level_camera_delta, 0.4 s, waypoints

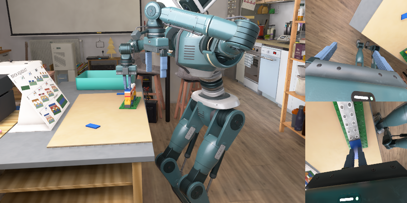R -145 365 1504, 0 100 -1, 100 0 -9, 12. L 8 185 998, -1 100 0, -42 -1 91, 110. Base. Camera 487, 0 29 96, 100 2 0

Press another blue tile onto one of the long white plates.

R505521500500500496499 L500500500 B500500500
